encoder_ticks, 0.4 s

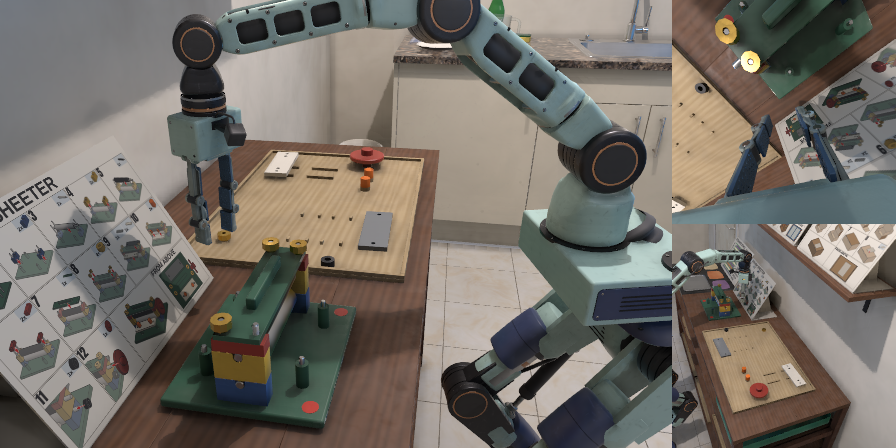R joints 4 46 12 55 -9 79 45, 663 21 150, 1 0 -100, 63 78 0, 44. Torso joints 240. Base. Camera 552 863 548, -9 -90 -44, -100 10 -1
2089,2572,2182,2676,1948,2947,2563,44,240,0,0,2048

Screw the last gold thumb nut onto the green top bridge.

2208,2618,2235,2636,1899,2949,2119,44,240,0,0,2048
